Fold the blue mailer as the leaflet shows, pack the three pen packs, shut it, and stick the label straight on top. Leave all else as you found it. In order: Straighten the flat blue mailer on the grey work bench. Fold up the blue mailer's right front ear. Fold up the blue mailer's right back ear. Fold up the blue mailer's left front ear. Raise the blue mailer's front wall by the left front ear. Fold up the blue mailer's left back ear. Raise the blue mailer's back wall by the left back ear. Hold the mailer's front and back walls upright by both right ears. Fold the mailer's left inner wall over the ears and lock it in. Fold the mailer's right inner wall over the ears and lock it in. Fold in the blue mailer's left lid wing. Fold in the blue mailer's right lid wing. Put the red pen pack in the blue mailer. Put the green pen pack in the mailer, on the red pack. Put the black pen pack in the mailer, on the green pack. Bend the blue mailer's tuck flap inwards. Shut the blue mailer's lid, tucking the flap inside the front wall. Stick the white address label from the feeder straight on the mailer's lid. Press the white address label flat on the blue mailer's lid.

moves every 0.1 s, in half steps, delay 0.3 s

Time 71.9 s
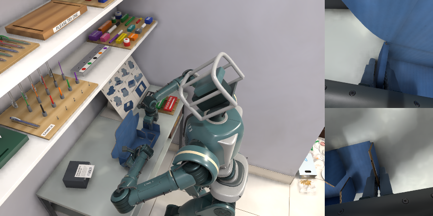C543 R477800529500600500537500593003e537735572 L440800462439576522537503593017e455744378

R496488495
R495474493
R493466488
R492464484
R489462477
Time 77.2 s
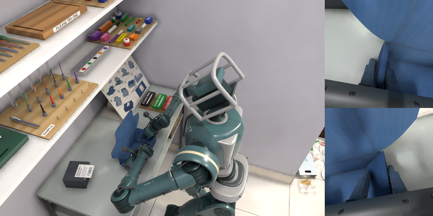C543 R461794511437574525537500593038e531751562 L440800462439576522536503593017e455744379

R499506509
R499508515500500500490
R500508515500500500490
R501510514500500500474
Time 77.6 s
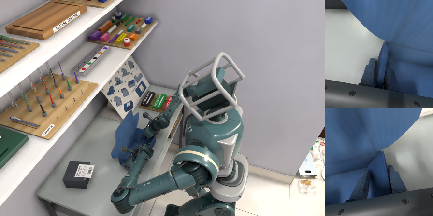C543 R461795512438574525537500593032e531751563 L440800462439576522537503593017e455744379

R502508516
hold
R498504507501502497500
R498504507
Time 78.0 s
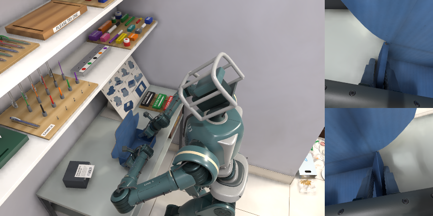C543 R462795513437574524536501593014e534750564 L440800462439576522537503593017e455744379

hold
hold
hold
hold
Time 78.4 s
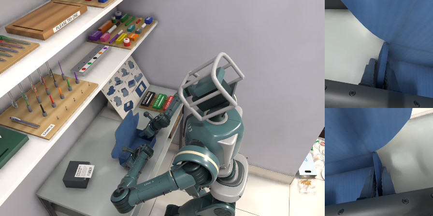C543 R462796514437574524536501593012e534750564 L440800462439576522537503593017e455744379

hold
R498512505500500500506
R498520505
R498528505
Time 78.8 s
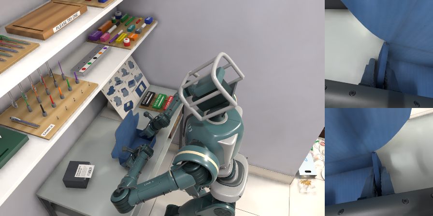C543 R462796514438574524537500593010e534750564 L440800462439576522537503593017e455744379

R498536505
R499542503
R499542503
R499544503e503508497
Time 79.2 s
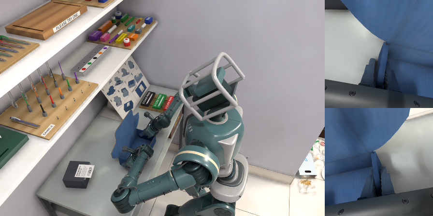C543 R462797514436573525537501593011e534752564 L440800462438576522537503593017e455744379

R499546503
R499544503
hold
hold
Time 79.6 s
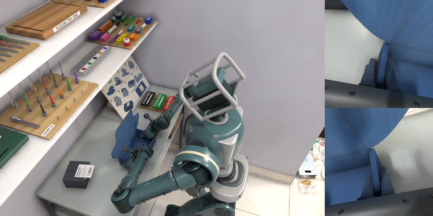C543 R462799514438574525537500593010e534752564 L440800462438575522537503593017e455744379

hold
R497538503503498503510 L496516500501500504511
R497532503505498502507 L498510501503500503500
R498526505 L498502501506500504500
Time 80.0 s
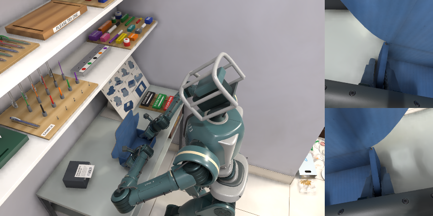C543 R462800514439575525537500593010e534752564 L440800462438576522537503593017e455744379

R496520506507500506500 L499490503506500504500e500494494
L502454499503500501500e493474494
L502420499501502497500e489456489
L499424496500514496500e494450472
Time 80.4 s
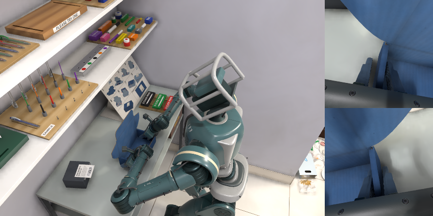C543 R462800514441577525537498593017e533752563 L440800462439575524537501593028e455744378

L496446491500526494500e504458455
L495474487500532494500e514470441
L493488488502536495500e519472439
L492496486502536495500
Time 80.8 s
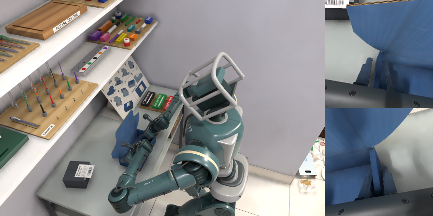C543 R462800514440576526537497593017e533752563 L441785461442577528543500590028e454734372

L494498485502536495500
L494498485502538495500
L494498485500538496500
L492498486500536496500
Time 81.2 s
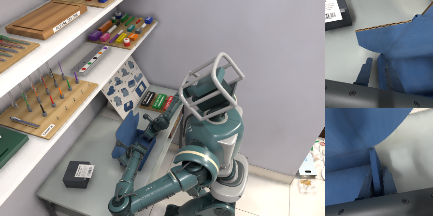C543 R462800514440576526537497593017e533752563 L440782458454578542565497576028e458729359

L494498485502536493500
L495496483502538493500
L493496483502538495500
L494496485503538497500
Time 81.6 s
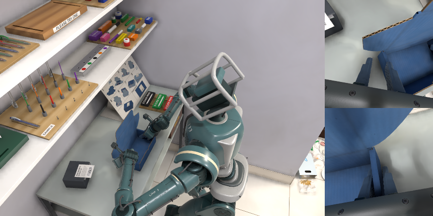C543 R462800514440576526537497593017e533752563 L439781454470579554583493556028e463725350

L492496486503538497479
L489496489504538499500e504496494
L487496490506538500500e500498500
L484496493510538503500
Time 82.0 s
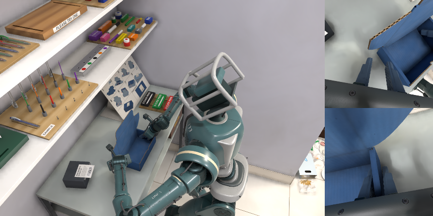C543 R462800514440576526536497593017e533752563 L438780451488578561594490531028e466723346

L480496497510538505500
L478496500511536506500
L476494499511536506500
L474494499511536506500
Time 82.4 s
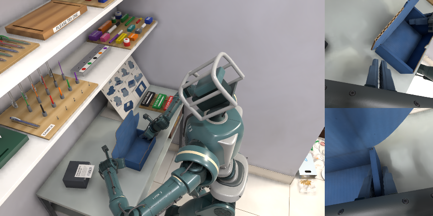C543 R462800514440576526536497593017e533752563 L434778448505575566599490504005e466724347

L471496503513534506500
L458496512513530506500
L450498520508524505500
L463500516506514504500
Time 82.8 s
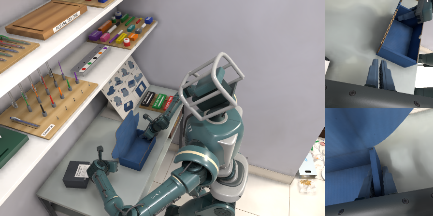C543 R462800514440576526536497593017e533752563 L428777448521569569597496474005e463728351

hold
L496502501500500500500
hold
hold
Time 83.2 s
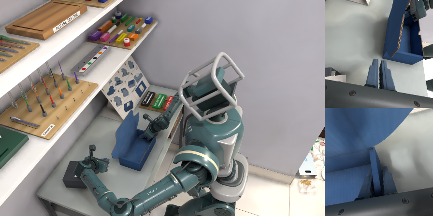C543 R462800514440576526536497593017e533752563 L422776451528566570593500463005e458730359

hold
hold
L497504499
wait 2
L496502501
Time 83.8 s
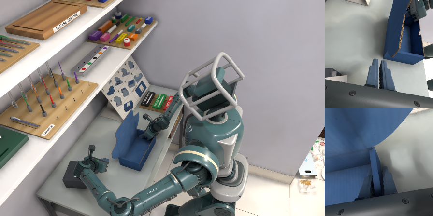C543 R462800514440576526536497593017e533752563 L422776451527567569593500463005e458730359

hold
hold
L510502520e494490507
L520502535498500501510e495494508
L529502530e500498500
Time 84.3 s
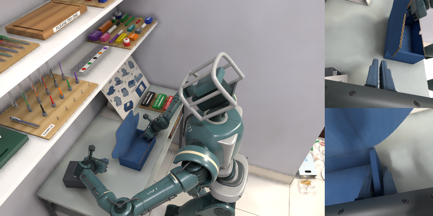C543 R462800514440576526536497593017e533752563 L421776451527567569593500463005e458730359

L534502515500500500524
L530502512
L529502519499500498514
L523502525
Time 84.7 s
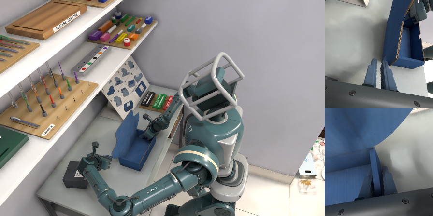C543 R462800514440576526536497593017e533752563 L426776456527567569593501463019e458729359

L522502530500500500509
L521502532
L521502531
L518502529
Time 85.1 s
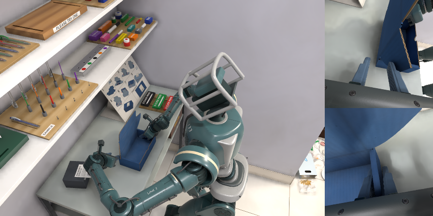C543 R462800514440576526536497593017e533751563 L432776459527567569593500463041e458729359

L515502528499500498489
L513502529e491494516
L510500531502500499479
L505502528
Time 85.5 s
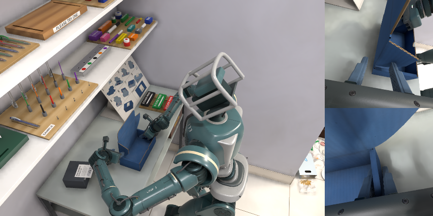C543 R462800514440576526536497593017e533751563 L436776465527567569593500463046e457730362

L499502526500498500482
L492502524
L488502520
L492502512
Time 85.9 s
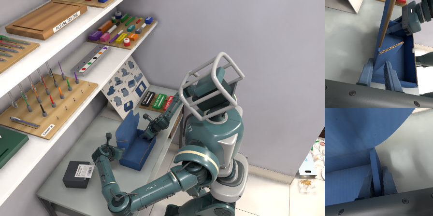C543 R462800514440576526536497593017e533751563 L438776471527567569593500463014e455729365

L496502506500500500497
L497502503
hold
hold
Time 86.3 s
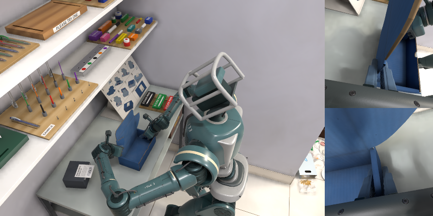C543 R462800514440576526537497593017e533751563 L437776473527567569593500463008e454729368

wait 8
L497500503
hold
hold
hold
L496500501502498499504
L497500499
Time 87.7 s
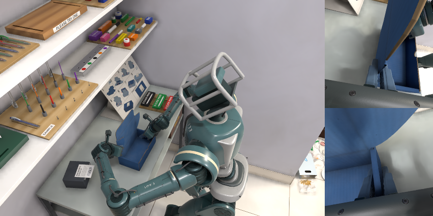C543 R462800514440576526537497593017e533751563 L437776473528567568593500462007e454729368

L498502494500496500511
L499502492500498500500
L501504491500500500512
L498504490
L499504487500500500512
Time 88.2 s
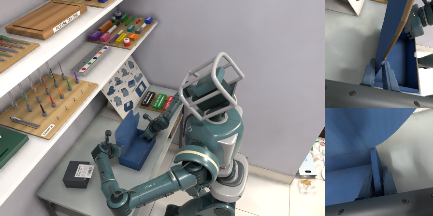C543 R462800514440576526537497593017e533751563 L438776472527567569593500463021e455729367

L496502484
L496502478500500500509
L492504469498500501500
L490504459494500500500
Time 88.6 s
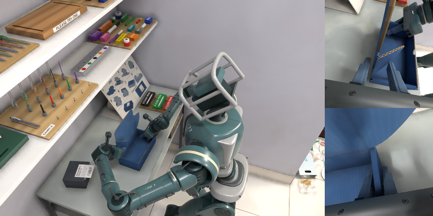C543 R462800514440576526536497593017e533751563 L438776470527567569593500463042e456729364

L487504451490500502500e512486472
L488504453491500504500e511482474
L495504470493500503500
hold
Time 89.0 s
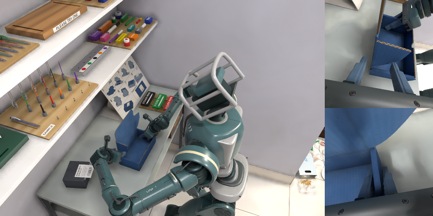C543 R462800514440576526536497593017e533751563 L436776462527569567593500463049e458728359

hold
hold
R497516503501500504511 L521514498489500504471
R499510503500500504500 L546526497478500509500
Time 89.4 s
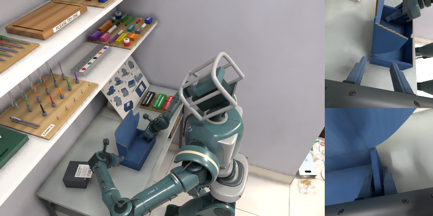C543 R462800514440576526536497593017e533751563 L436776457525572565593500463049e459726357

R497504503498500507500 L559528496472500511500
R498492501498500507500 L559526496472500511500
R501456502499500503500 L558526495472500511500
R503420501498498501500 L554526494474500510500e486480525
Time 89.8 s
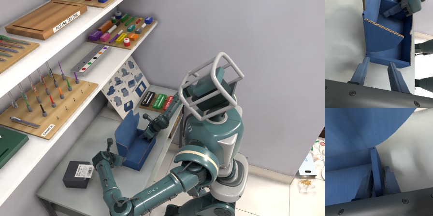C543 R462800514440576524536499593028e534751564 L444781456521581554593500463027e459724356

R504420505499488498500 L535526497485500506500
R505444509497476497500 L513526499
R505470513497468497500 L503526501499500498500
R506488515497466497500e550462534 L500522500
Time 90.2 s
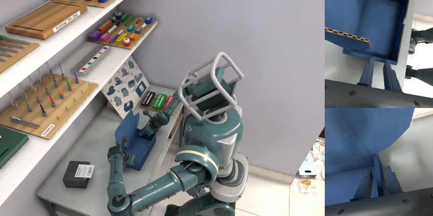C543 R462788514439576522535501594028e534746567 L454785455515590540593501463020e457721360

R504494516495464498500 L499524498
R506496515495462498500
R507496517495462498500
R507498517495464498500
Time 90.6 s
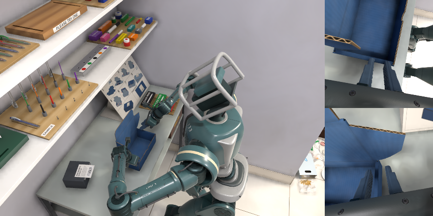C543 R464782517438578506512502599028e544738574 L455788455516590541593501463021e457722360

R505496517495464498500
R507496517497464497500
R507496519497462497500
R507496519496462500500
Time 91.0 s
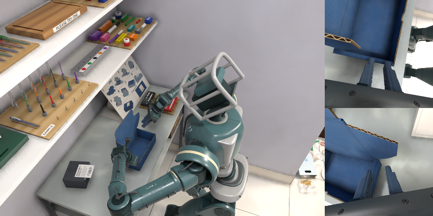C543 R466781520440579486485506599028e555732577 L455788455516590541593500463021e457722360

R505496517496462500500
R502496516496462501479
R500494517497464503500
R498496518497464503500
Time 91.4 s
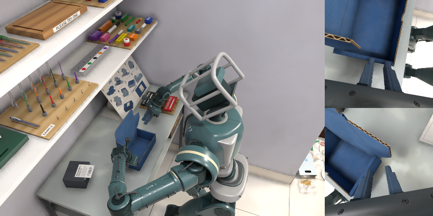C543 R468780524449579465455510589028e560729579 L455788455516590541593500463021e457722360

R492496518496462506500
R487496516495464510500
R487496516496466512500
R485494517496464512500e477506496
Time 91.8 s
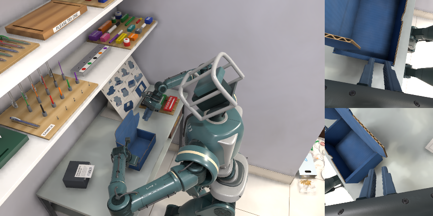C543 R467778528458576450433511573004e560729579 L455788455516590541593500463021e457722360

R481494516496464512500
R475496518497466514500
R460498520496470512500
R450498520497476510500
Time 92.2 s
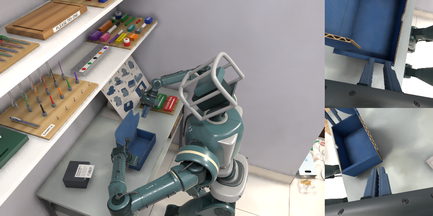C543 R465777531465571439417507555004e555731578 L455788455516590541593500463021e457722360

R464500512498486505500
hold
R498502501
hold
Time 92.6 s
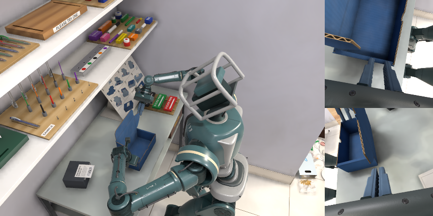C543 R457776535473567431407500537004e545734575 L455788455516590541593500463021e457722360

R497502497
R493502483500502500500
R493502466500504500512
R503502464
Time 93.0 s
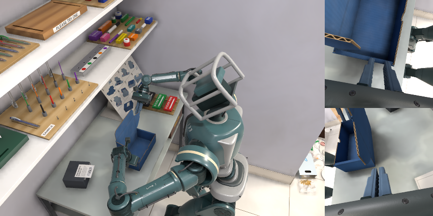C543 R456776535473567431407500537004e545735575 L455788455516590541593500463021e457722360

R515502468500500500520
R514500469500500500500e513492506
R507500467500500500513
R500500466
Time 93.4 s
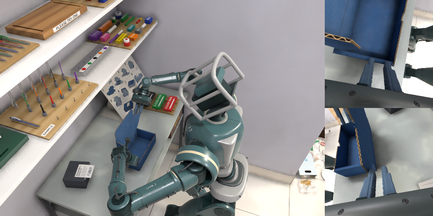C543 R457776529471567431408500538019e546735575 L455788455516590541593500463021e457722360

R496502463500500500510 L500524500
R494502462
R493500464
R493500466
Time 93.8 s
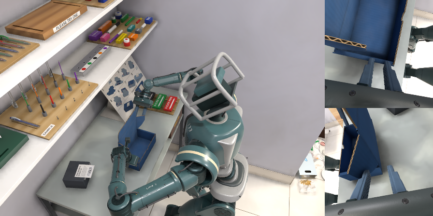C543 R458776522471567432408500538045e546734575 L455788455516590541593500463021e457722360

R492500469499500498488
R490502469
R487502473500500500476
R485502478
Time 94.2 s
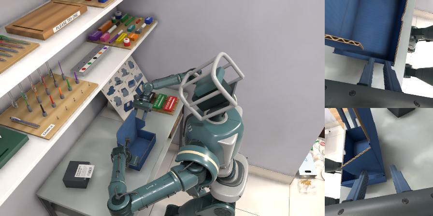C543 R457776515471567431408500538047e543735574 L455788455516590541593500463021e457722360

R483502483500502500481
R480502486
R480502488
R487502494498498501497
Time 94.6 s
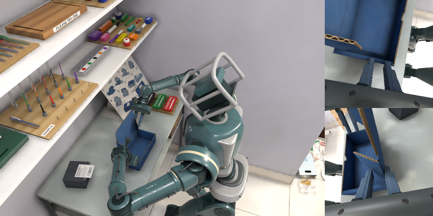C543 R455776510471567432408500538019e540735573 L455788455516590541593500463021e457722360

R493502498
hold
hold
hold
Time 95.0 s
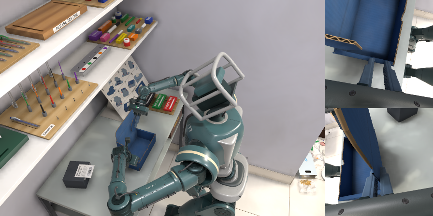C543 R453776509472567431407500537007e537736572 L455788455516590541593500463021e457722360

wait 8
R496500500
hold
hold
hold
R496502500498502501504
R499502503
R504502505500502500510
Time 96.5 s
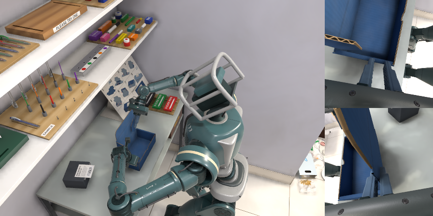C543 R452775509472567431407500537007e537736571 L455788455516590541593500463021e457722360

R507502506
R505504507500502500512e508492505
R505504509
R508502510499500498512
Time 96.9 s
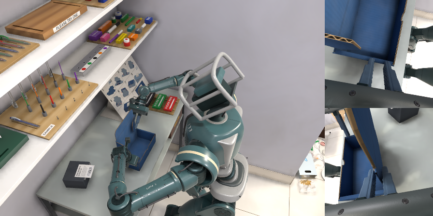C543 R453775509472567431407500538021e538736572 L455788455516590541593500464021e457722360

R510502515
R510504520500500500510
R515504528502500499500
R521502537506500498500
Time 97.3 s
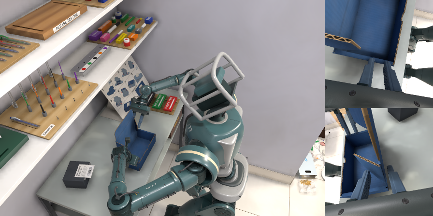C543 R455775511472567431408500538042e541735573 L455788455516590541593500463021e457722360

R526502544507500497500
R526504544509500496500
R515506528
hold
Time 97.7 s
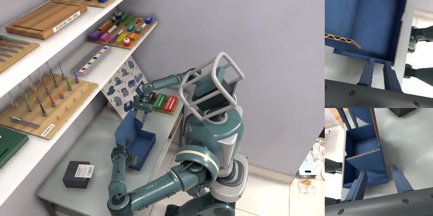C543 R459776517472569433408500538050e546733575 L455788455516590541593500463021e457722360

R498502501501500497500
hold
R498502501
R505504507502500499524
